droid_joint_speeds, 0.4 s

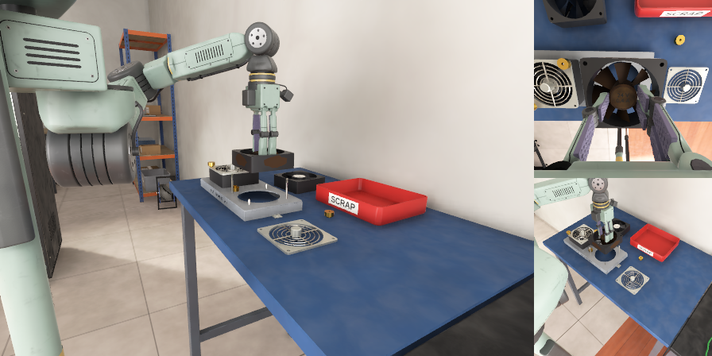R joints -64 109 64 117 60 102 -47, 596 -5 156, -1 -1 -100, -25 -97 1, 45. Torso joints 579. Base. Camera 95 -542 255, 68 70 -24, 72 -69 1

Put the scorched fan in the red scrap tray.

[0.50, 0.12, 0.25, -0.47, 0.09, -0.04, 0.01, 0.70, 0.000, 0.000, 0.000, 0.000]
